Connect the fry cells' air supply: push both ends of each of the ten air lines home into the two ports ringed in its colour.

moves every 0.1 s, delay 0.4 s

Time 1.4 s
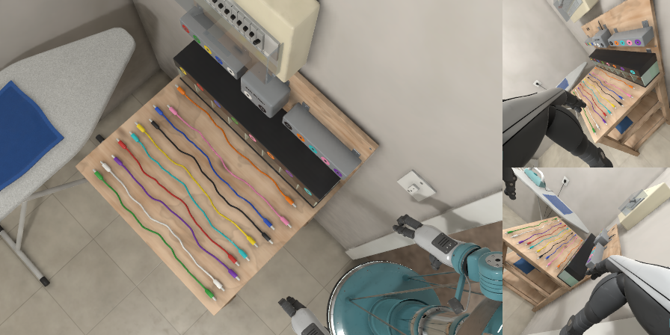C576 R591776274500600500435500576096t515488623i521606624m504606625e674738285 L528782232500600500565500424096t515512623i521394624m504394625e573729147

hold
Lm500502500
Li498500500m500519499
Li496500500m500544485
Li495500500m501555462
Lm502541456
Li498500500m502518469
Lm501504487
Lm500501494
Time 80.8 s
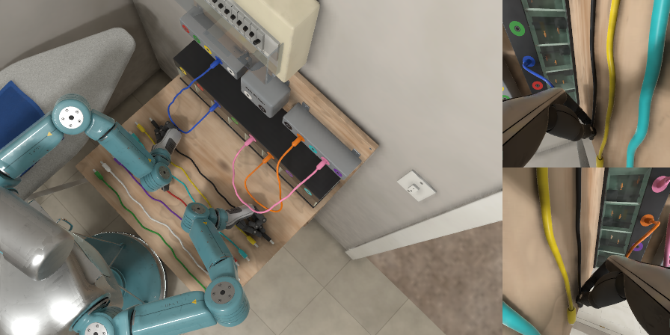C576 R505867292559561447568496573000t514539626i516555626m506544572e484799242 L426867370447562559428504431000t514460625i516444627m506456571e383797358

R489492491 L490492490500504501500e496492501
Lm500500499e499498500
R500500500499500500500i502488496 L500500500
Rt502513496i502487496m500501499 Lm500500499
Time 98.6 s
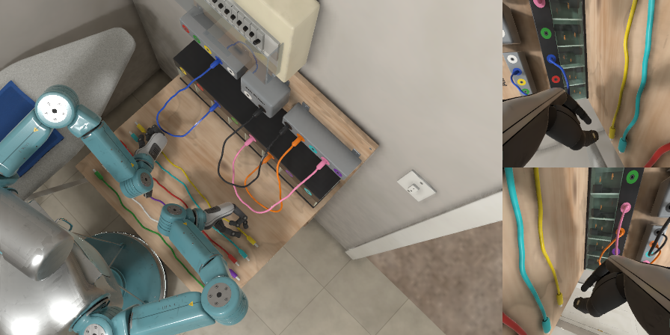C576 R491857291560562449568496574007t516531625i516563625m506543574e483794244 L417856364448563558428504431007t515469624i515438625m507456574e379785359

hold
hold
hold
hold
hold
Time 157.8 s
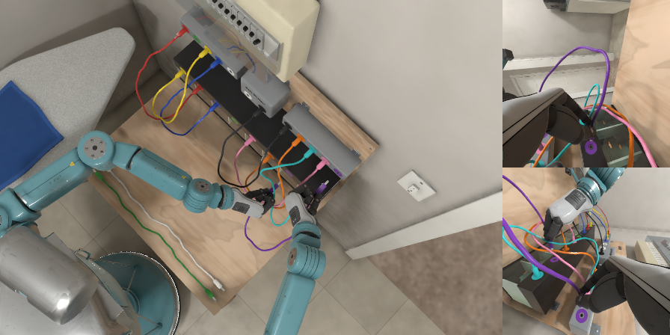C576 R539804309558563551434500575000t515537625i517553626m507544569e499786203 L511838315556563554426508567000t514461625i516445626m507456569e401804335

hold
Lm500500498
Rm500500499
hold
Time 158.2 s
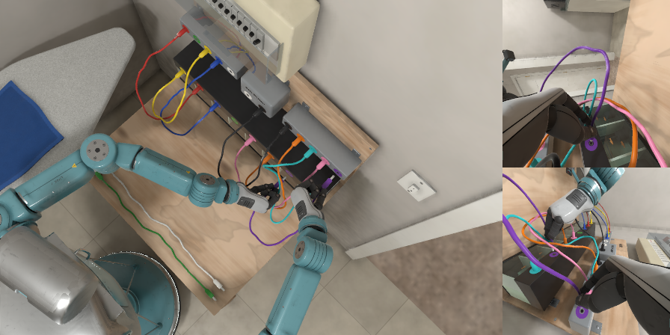C576 R542804311559563551434500576000t515537625i517553626m507544569e499787209 L513838318556562554426509567000t514461625i516445626m507456569e402806334

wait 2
R504499503 L504500503
R508499505 L507499507e503503496
R507500505 L507500506e503504496
R504500503 L504500504
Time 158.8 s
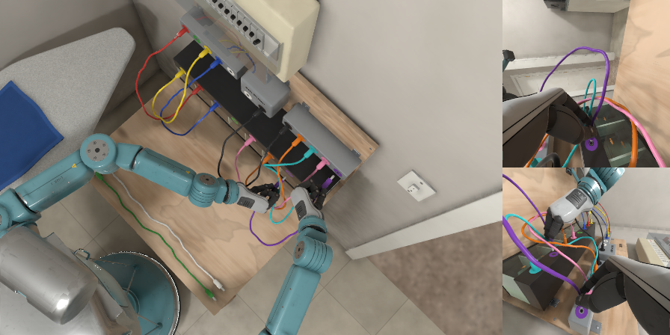C576 R541804311559563551435500576000t515537625i517553626m507544568e499787209 L513838318557562554426509567000t514461625i516445626m507456567e402806334

R502499502 L502499502
R502500503 L502499503
R503501504 L504501504
R503500505 L504501505
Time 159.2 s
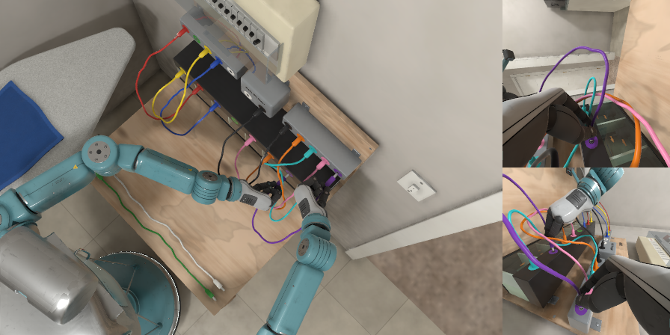C576 R544803313559563551435500576000t515537625i517553626m507544568e498787212 L515838320556562554426509567000t514461625i516445626m507456567e403807333

L503500505
R502501503
Lm500500501
Rm500500501
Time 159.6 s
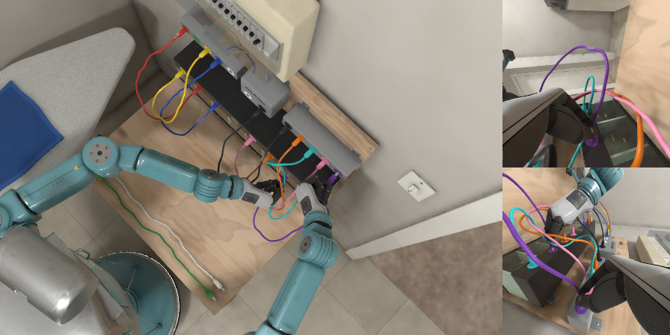C576 R545803314559563551435500576000t515537625i517553626m507544568e498788214 L516838321557562554426509567000t514461625i516445626m507456567e403807332

L501501504501500500500
R503501502502500498500 L502502504503500499500m500500501
R503502502504499495500m500500501 L502502504505500496500
R504504503507499491500 L502503505508499493500m500500501
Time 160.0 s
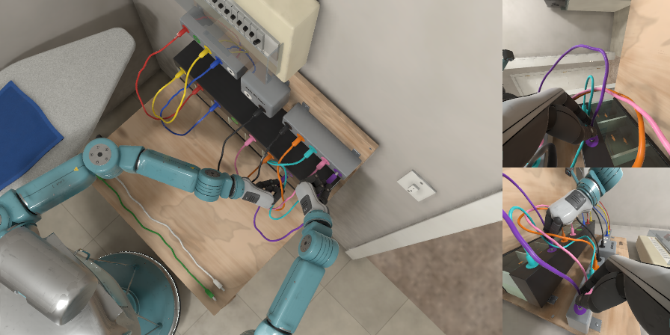C576 R544803314559563551434500576000t515537625i517553626m507544568e498788215 L517838321557562554427509567000t515461624i516445626m507456567e404807331

R504505504510499488500e504509483 L502504506510499491500
R505504504510500489500 L503505507510499491500
R505504504508500491500 L504504508509500492500m500500501
R507503505505500494500 L505503510506500495500
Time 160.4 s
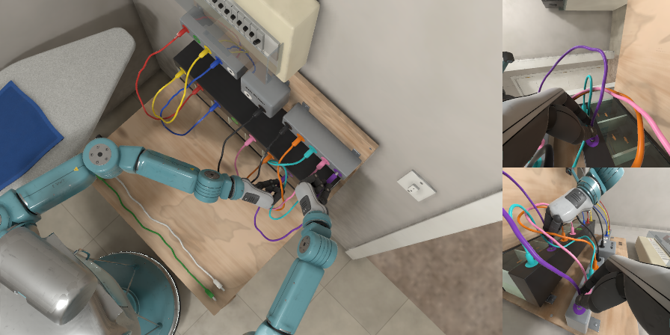C576 R544803314560560553434500575000t515537625i517552626m507544569e499788213 L517838321558559556427508568000t515461624i516445626m507456569e403808332

R509503508 L506503513
R511502509 L507502516501499499500
R512503510501500499500 L508503519
R513505511 L509504520
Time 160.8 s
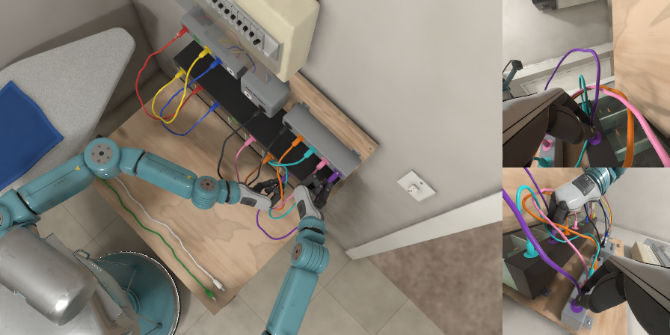C576 R545804315567544560434500575000t515537625i517552626m507544569e500792207 L517838321565544563428508569000t515462624i516445626m507456569e402813333

R514505511 L509505520
L507503518
hold
hold
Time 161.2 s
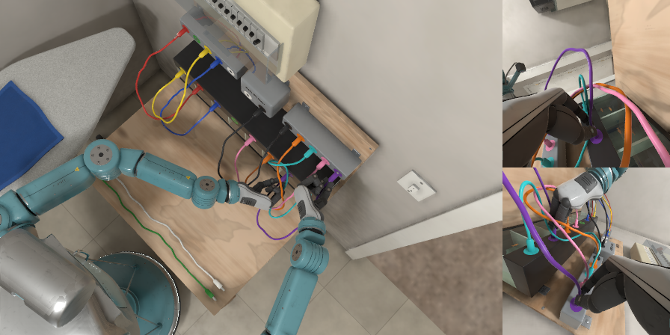C576 R546804316568541561433500574000t516536625i517552626m507544569e500793208 L518838322566541563429508570000t515462624i517445626m507456570e402814333

R510505507499501501500 L506503516499498501500
R508504506497501502500 L505503513498498503500
R506502504496500504500 L503501509496498505500
R503500502495500506500 L501500504494499506500
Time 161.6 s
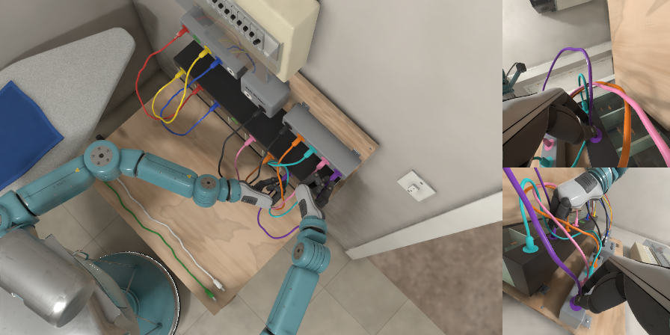C576 R546804316568541561433500574000t516536625i517552626m507544569e500794209 L519838323566541562429508570000t516462624i517445626m507456570e402814332

R501499500493500508500 L500499501493500507500
R499498500492500508500 L499499499492500508500
R499498500493500508500 L499499499493500508500
R499499500495500506500 L499499499494500506500
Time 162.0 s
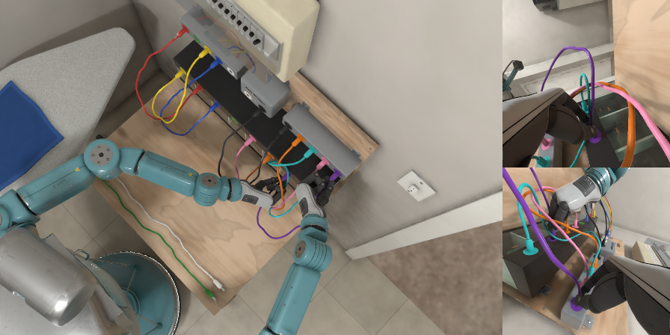C576 R546803316566547559433500574000t516536625i517552626m507544569e500792210 L518838323564547561428508569000t515462624i517445626m507456570e403812332

R499499500497500503500 L499499499
hold
hold
R500500500 L500500499i502511497
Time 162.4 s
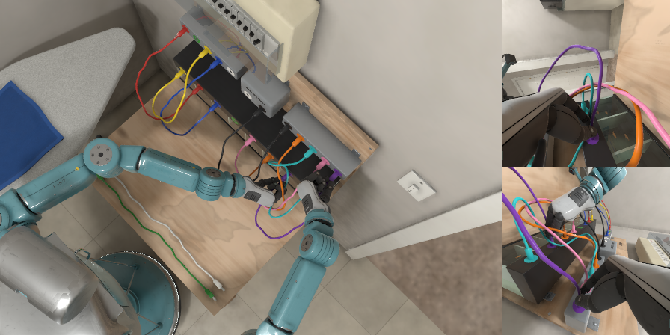C576 R546803316559560553433500574000t515536625i517552626m507544569e498789216 L518838322558560555428507568000t515461624i516445626m507456570e404806331

Rt500506498i500496498m500500501 Lt501495499i501507498m500500501
R500500500t500500499i499504499m500500503 L500500499t500502499i500499499m500500503
R500499500t500495499i498511500m500500505 Lt500506500i499493499m500500504
R498497497t500495500i499510499 L497498497t500507500i499492499e498494502
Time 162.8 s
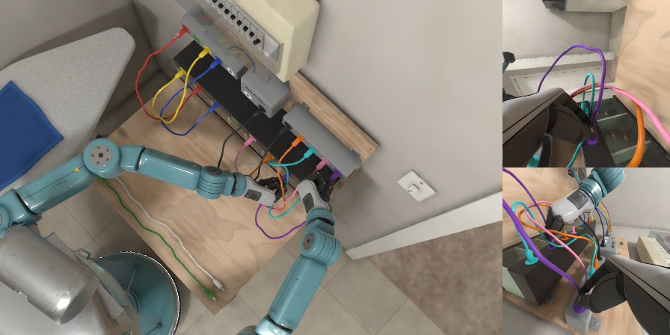C576 R546803316559561553433500574000t515537625i517552626m507544569e498788217 L518838322557561554427508568000t515461624i516445626m507456570e404806331

R495495494t500495500 L493494494t500506500i499493499
R494493489t500498500 L486486489t500502500i499495500
R495491486500500501500i500501500 L479482485
R496489483 L474476481i500500501
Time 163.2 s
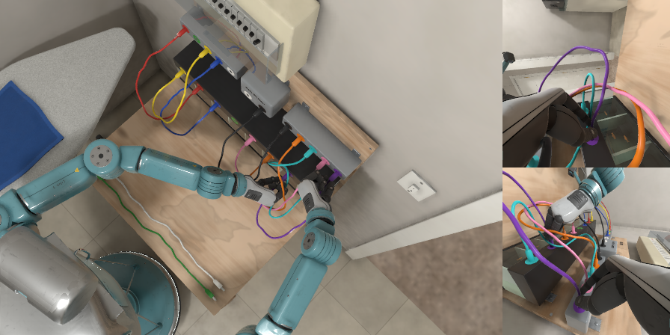C576 R546803316559561553433500574002t515534624i516558626m507544573e498788217 L518838322557562554427508568001t515465624i516442625m507456573e404806330

R497489482 L472473480
R498490481e498494482 L471473479
R497490481500501500500e497493479 L471474479
R491491477500503500500 L473477481500499501500
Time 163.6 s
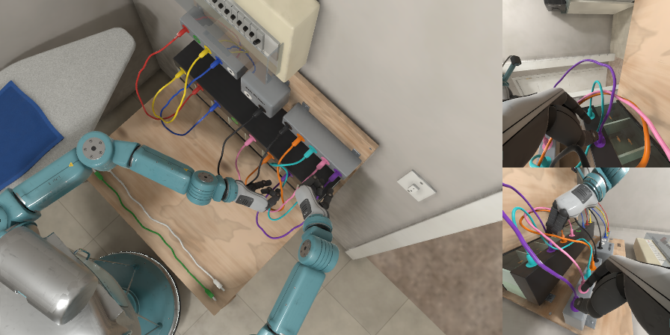C576 R544800311559562553433500575007t515531624i515563625m507544574e498787212 L511832317558561554428508568008t515469624i515436625m507456574e401802334

R483494473500505500500 L476481482500497501500e494482501
R473496468500508500500 L480487485500494501500e498484497
R464499465500511500500 L483492487500492501500
R460500463500513501500 L486495489500491501500
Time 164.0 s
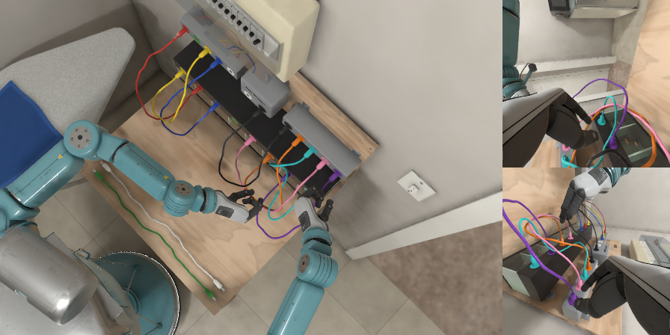C576 R542795303559561552434500575007t515531624i516563625m507544574e498785204 L499820308558561554428508568007t515469625i515437626m507456574e396795340

R459501463500513501500 L486495489500490500500
R460503466499513501500 L484497492500490500500
R463507471499513501500 L482501496500489501500
R471515483500515501500 L478508508500486501500
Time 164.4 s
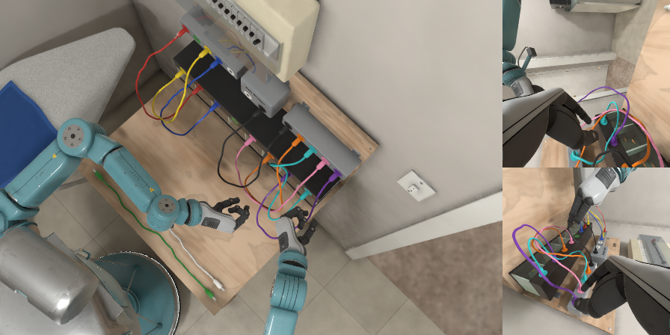C576 R530794288566561544445500583007t515531624i516563625m507544574e495784186 L490815302552562559422507562007t515469625i515437626m507456574e394789339

R479523494500516501500 L473514517500484501500
R484529503500517500500 L470520525500482501500e493502509
R486532507500517500500 L468522529500481501500e492501509
R487533508501517501500 L467523530500480501500
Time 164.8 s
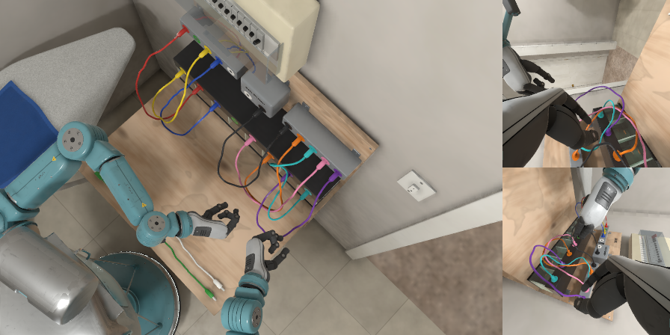C576 R515796274573561530462500593007t515531624i516563625m507544574e491787171 L483815300542562566413507548007t515469625i515437626m507456574e396786336

R488533508501518501500 L467523530500480501500
R488533508501518500500 L468523530500480501500
R488532508501517500500 L468523530500480501500
R488532507501517500500 L468523530500480501500e492510511
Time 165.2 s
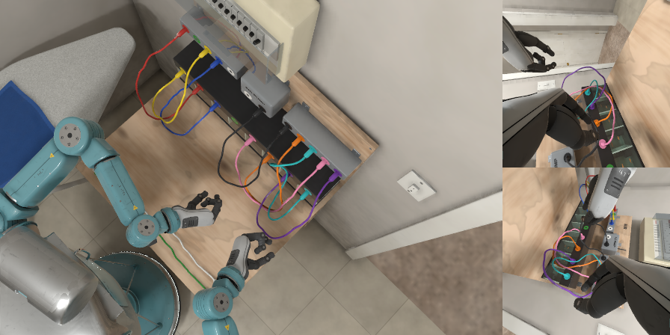C576 R508808274579561511486500599007t515531624i516563625m507544574e492785174 L469823311522562575403506524007t515469625i515437626m507456574e393786339

R488532507501518500500 L468523531500481501500e491502508
R488532508501518500500e500496555 L467522531501481501500e490491505
R488532508500517500500e497498555 L467522531501480501500e491488504
R488532507500517500500e495506553 L467522530500480501500e491488503
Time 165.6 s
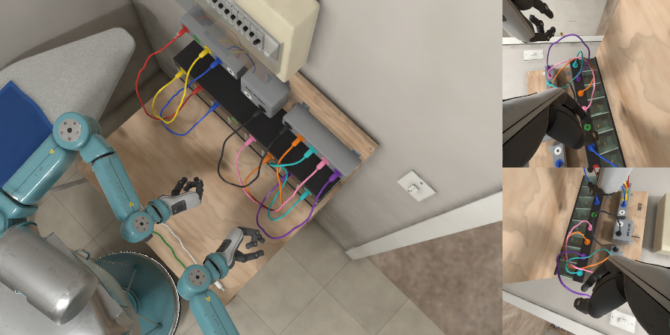C576 R503824277578561489515498599007t515531624i516563625m507544574e496781195 L452834325497563578401505491007t515469625i515437626m507456574e389792345

R489533507501517500500e495514551 L468523531500481501500e491485502
R489533508501517500500e492516548 L468522531500481500500e493484499
R489532507501517500500e487511546 L468522531500480500500e493487500
R490531506500517500500e483506543 L468521530499481501500e492497504
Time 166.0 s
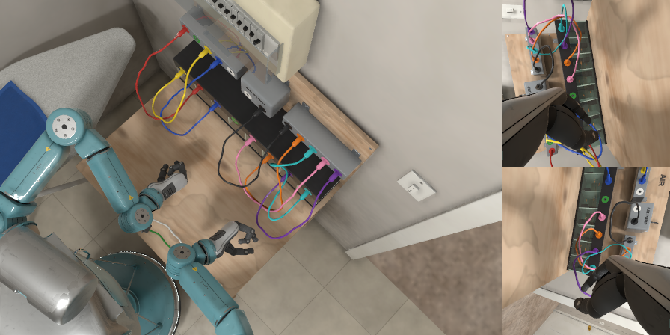C576 R498836279574561472537497593007t515531624i516563625m507544574e496780213 L439843336477562575406505467007t515469625i515437626m507456574e386789347

R491528506500515500500e481503538 L471519528500483501500
R493521505501511501500e485504527 L479515521500488500500
R495513503501507501500e490501516 L487509513500492500500
R498506501 L494504505
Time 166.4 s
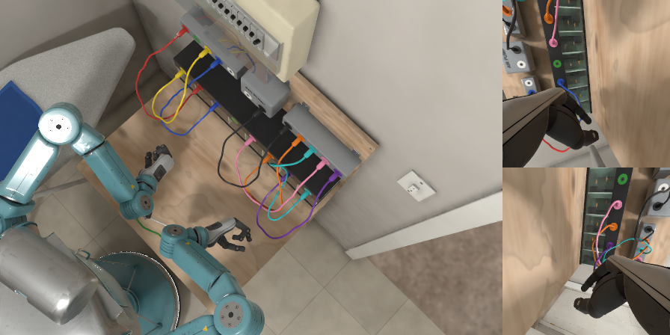C576 R493851281564561453562496579007t515531624i516563625m507544574e490786238 L422853351454562564421504439007t515469625i515437626m507456574e382783348

R500501500500501500500
R500500500
hold
hold
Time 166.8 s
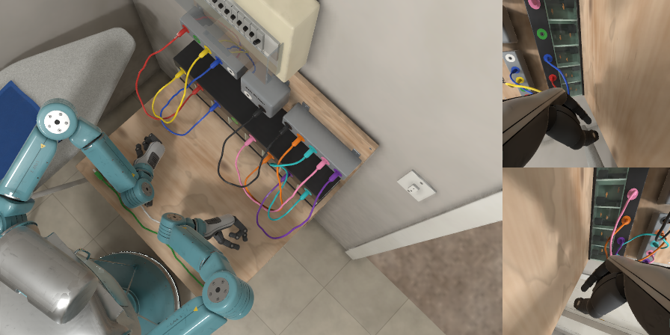C576 R490858283558562446570496571007t515531624i516563625m507544574e485787246 L415858357446562557429504429007t515469625i515437626m507456574e379786351

hold
B496500500
B485500500
B469500501
B456500501
B448500501
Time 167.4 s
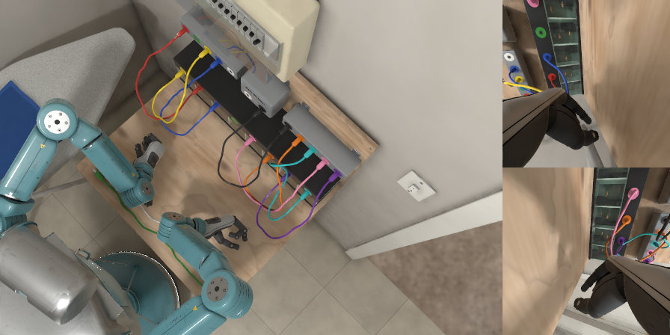C576 R490858283557562446571496571007t515531624i516563625m507544574e485787246 L415858357446562557429504429007t515469625i515437626m507456574e379786351

B447500501
B451500501
B462500500
B477500500
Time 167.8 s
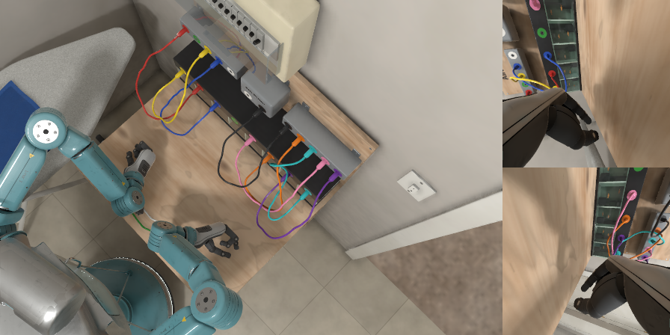C576 R482858275557562446571496571007t515531624i516563625m507544574e477787238 L407858349446562557429504429007t515469625i515437626m507456574e370786343

hold
hold
hold
hold
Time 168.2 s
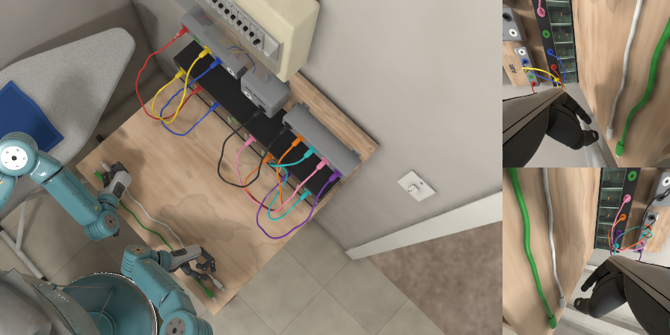C576 R465857258558562447570496571007t515531624i516563625m507544574e460787222 L390857332446562557429504429007t515469625i515437626m507456574e354786326

hold
hold
R503506499 L500506503
R506511498 L500511505
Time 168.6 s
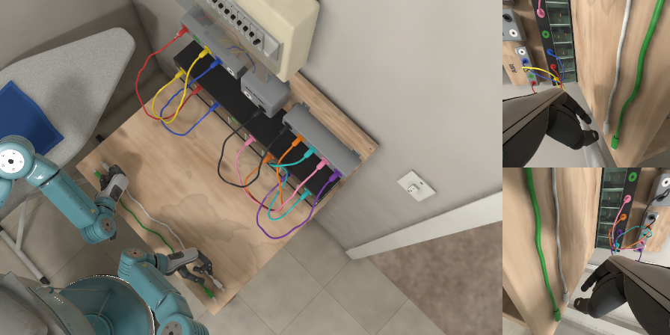C576 R466858259558562446570496571007t515531624i516563625m507544574e461787222 L391858333446562557429504429007t515469625i515437626m507456574e354786326

R509517498 L500517507
R510520498t500502500i500499500 L500520507t500497500i500504500
R507518497t500504500i500496500 L500518506t500495500i501506500
R503513498 L499514503t500495500i501507500
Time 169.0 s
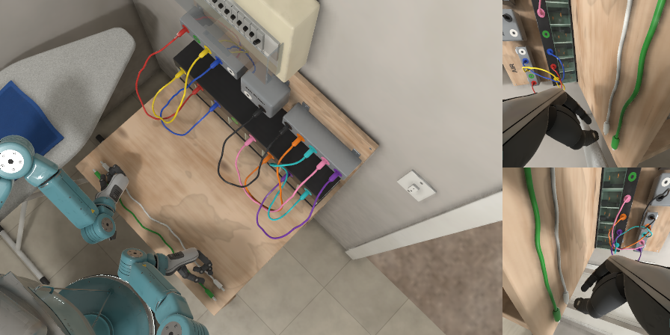C576 R466858258558562446570496571007t515531624i516563625m507544574e461787222 L390858333446562557429504429007t515469625i515437626m507456574e354787327

R501508499t500504500i500496500 L499508501t500495500i501507500
R500504500t500503500i500496500 L500504500t500495500i501507500
Rt501503500i500496500 L500503500t501495500
Rt501504500i500495500 Lt501494500i501504499
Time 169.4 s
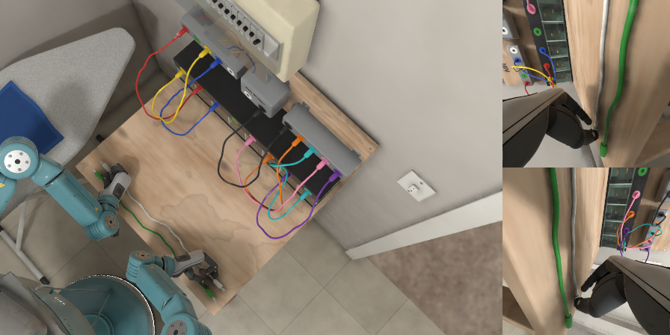C576 R469866257558562446570496571003t515534624i516560625m507544574e463793222 L390867336446562557430504429002t515465625i516441626m507456574e355793328

R500502500t501504500i501494500 Lt502492498i502510497
Rt501504500i501493499 Lt502490497i502512496m500500498
Rt501499500i501492498 Lm500500497
Rt502508498i502489497m500500499
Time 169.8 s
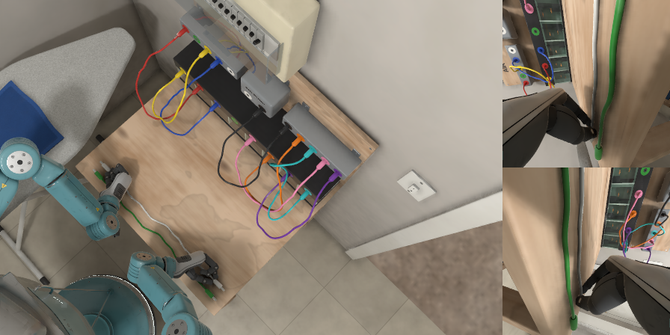C576 R470868257558562446570496571000t514536624i516558626m507544574e462793222 L390868336446562557430504429000t514463625i516445626m507456574e355793328

Rm500500497 Lm500500498
hold
R500499500t502509498i502490497m500500497 L500498500
R499493500500499501500 L500493499
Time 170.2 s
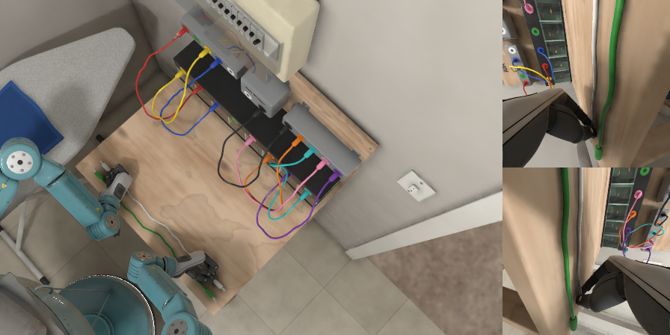C576 R470868257558561446570495571000t514537625i516555626m507544574e462793222 L390868336446562557430504429000t514463625i516446626m507456572e355793328

R498482501500497500500 L501483498500503500500e496484498
R497474502500495500500t501509497 L502474497500505500500m500500499
R496475502499494500500m500500498e498479493 L502474497500506500500m500500498
R497480501499494500500e498481493 L501480497500506500500m500500498
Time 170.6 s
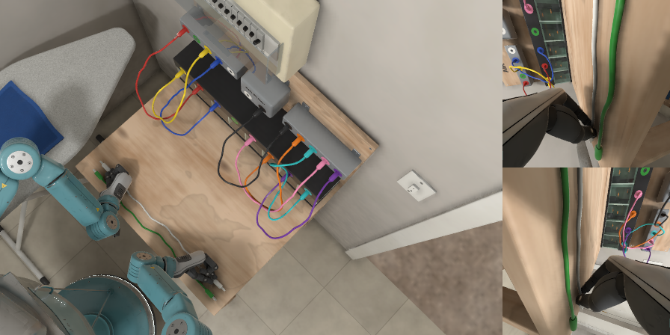C576 R470867257558561446570496571000t514538625i517553626m507544571e462793222 L390867336446562557429504429000t514463625i516447626m507456571e355793328

R499489501t501510497m500500498 L501489499m500500498
R500496500500499500500
R500500500m500500499 L500500500
hold
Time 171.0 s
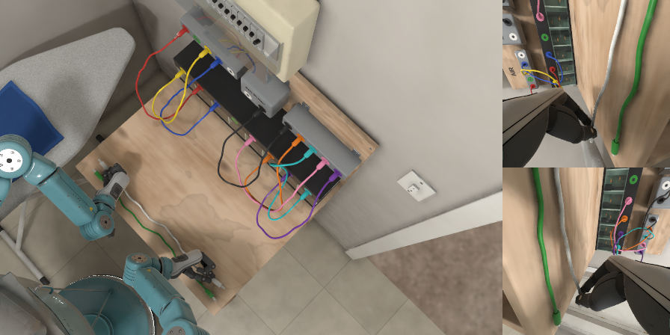C576 R468858258562561451565496576000t515538625i517553626m507544569e462784219 L391858335450562561424504435000t514463625i517447626m507456569e351784327

B502500500
B510502500
B524504500
B538507500
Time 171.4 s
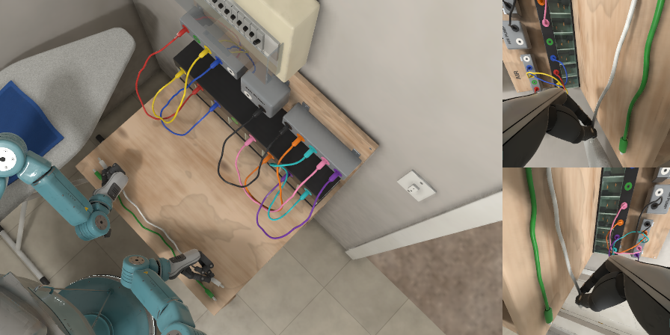C576 R468856258563561452563496577000t515538625i517553626m507544568e462784218 L391856335452562562423504436000t514463625i517447626m507456568e350784327

L502502502500500501500 B547508500
B548508500
B542507500
B528505500
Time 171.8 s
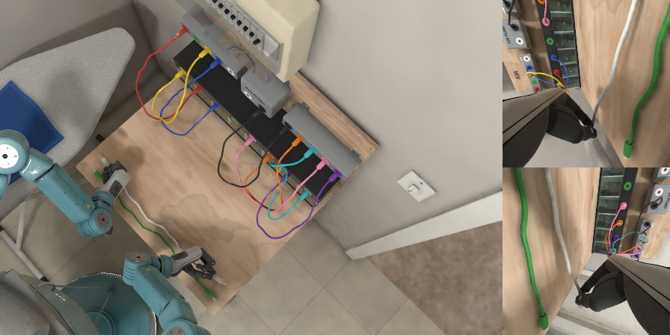C576 R471855262563561452563496577000t515538625i517553626m507544568e465784222 L394855338452562562423504436000t514463625i517447626m507456568e353784331

B511502500
hold
hold
hold
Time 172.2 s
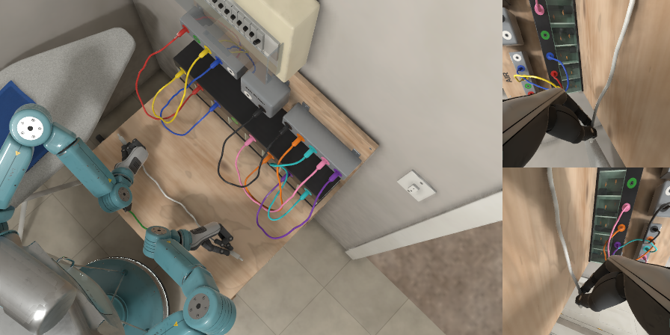C576 R483856279562561452563497577000t515538625i517553626m507544568e477784239 L406856355451561562423503436000t514463625i517447626m507456568e365784348

hold
hold
hold
R500494503501497500500 L502494501500503499500
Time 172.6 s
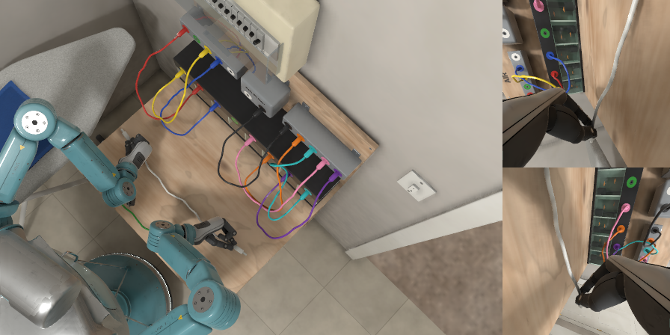C576 R484855281563561452563496577000t515538625i517553626m507544568e478784241 L407855357451561562423504436000t514463625i517447626m507456568e367784350

R500487506501494500500 L505487502500506498500
R499477510503490500500 L508477502499511497500
R500469514504486501500 L511469503499515497500
R498464518504483501500 L513464504499518496500
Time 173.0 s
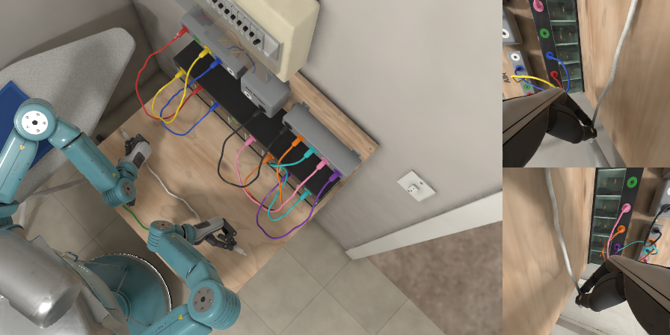C576 R484856281563561452563496578000t515538625i517553626m507544568e478783240 L407856357451561562423504436000t514463625i517447626m507456568e366783350

R497463521504482501500e499477477 L515463504500519495500e464479502
R493464526505482500500e497480481 L517464502499519495500e467482500
R491465529505482500500e497485485 L519465500499519496500e469487501
R489466532505482501500e498488488 L520465500499519495500e469492501
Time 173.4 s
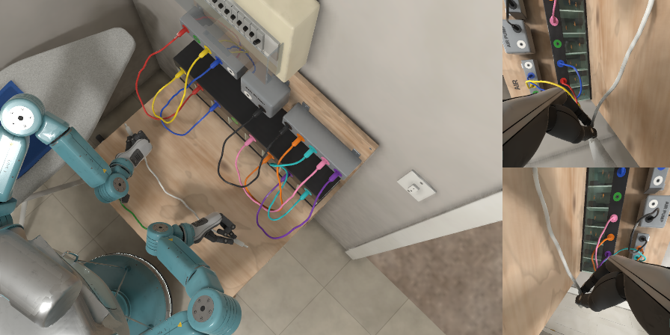C576 R484847286568563463552494585000t515538625i517553626m507544568e479778235 L411847359463563568415506448000t514463625i517447626m507456568e359778351

R488466533505482501500 L520466500499519495500
R487466533505482501500 L521467499499519495500
R487467533505482501500 L521467499499519495500
R486469533505482501500 L521468497499519495500
